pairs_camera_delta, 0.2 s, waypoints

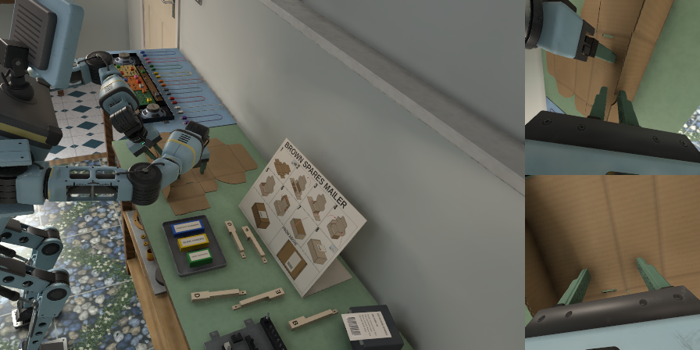R -272 -8 1599, -23 65 73, 88 -18 44, 83. L -377 -66 1552, 37 56 74, -81 58 -3, 20. Base. Camera 1017, 14 -78 -61

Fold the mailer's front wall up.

R: position x=-5 y=+11 z=+9 rotation rx=-0.7 ry=-1.0 rz=+0.5 grip=+1 | L: position x=-20 y=-24 z=-5 rotation rx=-2.4 ry=-3.3 rz=+3.7 grip=-3 | base forward=+0 left=+0 turn_left=+0.0
